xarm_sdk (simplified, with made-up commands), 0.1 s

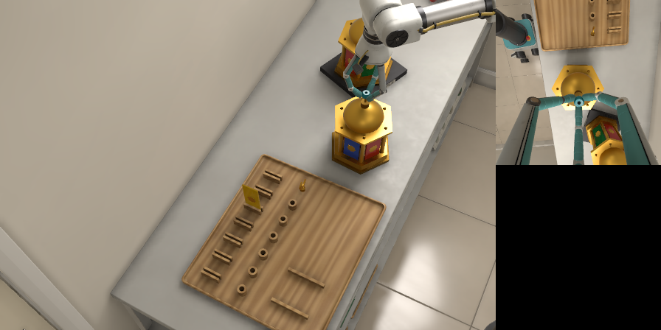R 479 -453 1090, 2 0 -100, 76 -64 2, 16, tips 0 -13 199, 13 8 199, -12 8 199. Base. Camera 268 535 2274, 28 -48 -83, -91 -40 -8
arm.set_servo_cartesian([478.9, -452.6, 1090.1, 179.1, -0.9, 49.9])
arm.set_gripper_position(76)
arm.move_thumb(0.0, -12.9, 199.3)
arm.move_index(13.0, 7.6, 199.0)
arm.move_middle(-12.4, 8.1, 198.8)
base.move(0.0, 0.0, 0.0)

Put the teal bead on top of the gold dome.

arm.set_servo_cartesian([478.6, -452.6, 1079.6, 179.1, -0.9, 49.9])
arm.set_gripper_position(5)
arm.move_thumb(0.0, -7.6, 197.9)
arm.move_index(3.2, 2.8, 195.2)
arm.move_middle(-4.4, 4.7, 196.0)
base.move(0.1, 0.0, 0.0)
